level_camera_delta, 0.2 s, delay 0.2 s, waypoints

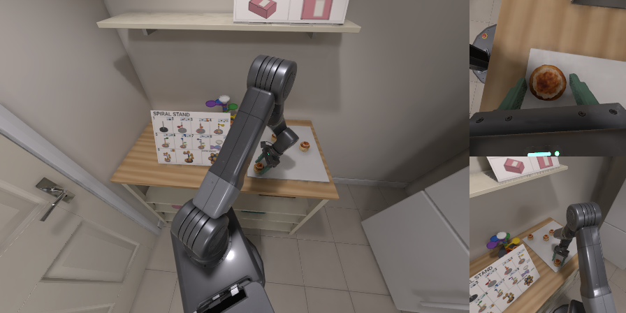R 135 695 507, -50 86 -9, -16 1 99, 69. Base. Head -24 50. Camera 1578, 0 77 64, 100 0 0

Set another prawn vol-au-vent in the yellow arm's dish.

R500503500500500500500 B500500500 E500500
